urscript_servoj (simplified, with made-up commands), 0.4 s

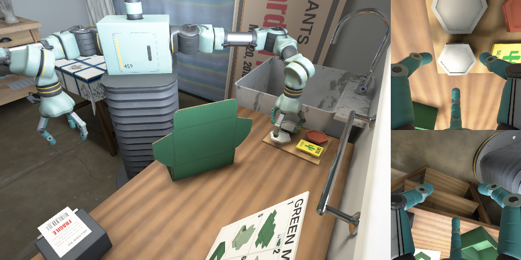R joints 90 46 -81 120 -127 121 83, 423 -201 918, 0 0 -100, -64 77 0, 85, tips 0 -51 146, 44 25 147, -44 25 147. L joints 71 91 -77 100 -122 101 53, 347 566 839, 0 -1 -100, 26 97 -1, 89, tips 0 52 147, 45 -27 147, -45 -26 146. Torso joints 282. Base. Camera 1028 166 1362, -80 6 -60, 8 100 0
right: servoj([1.5792, 0.8037, -1.4127, 2.0924, -2.2127, 2.1100, 1.4439])
right: rq_move(102)
right: set_thumb([0.000, -0.051, 0.146])
right: set_index([0.044, 0.025, 0.147])
right: set_middle([-0.044, 0.025, 0.147])
left: servoj([1.2379, 1.5813, -1.3385, 1.7453, -2.1280, 1.7683, 0.9244])
left: rq_move(96)
left: set_thumb([0.000, 0.052, 0.147])
left: set_index([0.045, -0.027, 0.147])
left: set_middle([-0.045, -0.026, 0.146])
set_torso([0.282])
set_base([0.000, 0.000, 0.0000])

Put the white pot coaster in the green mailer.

right: rq_move(101)
right: set_index([0.045, 0.026, 0.147])
right: set_middle([-0.045, 0.026, 0.147])
left: servoj([1.2319, 1.5784, -1.3411, 1.7366, -2.1279, 1.7539, 0.9290])
left: rq_move(95)
set_base([0.000, 0.000, -0.0002])
